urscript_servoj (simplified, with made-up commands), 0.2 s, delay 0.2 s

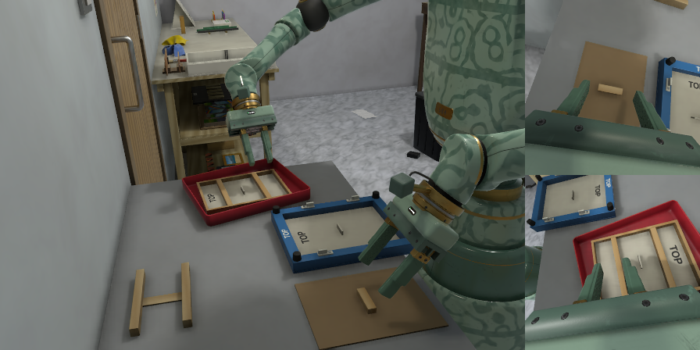R joints 72 37 -94 69 -70 60 -100, 521 -137 75, -4 68 -73, 100 5 -1, 32. L joints 55 68 -93 119 27 -57 -84, 442 309 60, 62 -3 -79, -5 -100 0, 71. Torso joints 361. Base. Camera 716 830 506, -18 -88 -43, -97 23 -6
right: servoj([1.2552, 0.6444, -1.6474, 1.2020, -1.2198, 1.0385, -1.7402])
right: rq_move(180)
left: servoj([0.9647, 1.1853, -1.6149, 2.0684, 0.4715, -1.0023, -1.4597])
left: rq_move(90)
set_torso([0.361])
set_base([0.000, 0.000, 0.0000])

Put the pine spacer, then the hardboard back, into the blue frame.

right: servoj([1.2283, 0.6023, -1.6429, 1.1417, -1.2149, 1.0368, -1.7720])
left: servoj([0.9442, 1.1380, -1.6172, 1.9893, 0.4359, -0.9614, -1.4587])
